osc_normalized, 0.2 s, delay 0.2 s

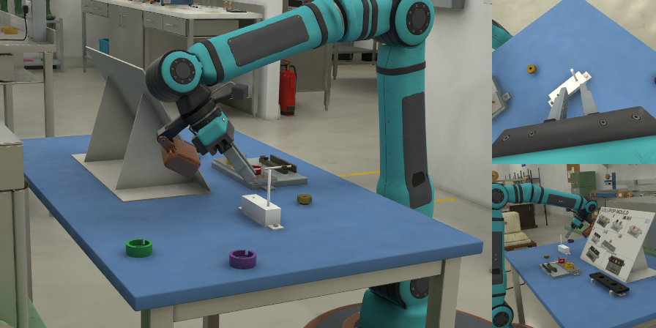R 530 174 95, -58 24 -78, 39 92 -1, 24. Camera 1091 1527 476, -37 -90 -24, -93 37 3

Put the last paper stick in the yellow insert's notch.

[-0.004, -0.001, -0.007, 0.005, 0.013, -0.007, 0.57]
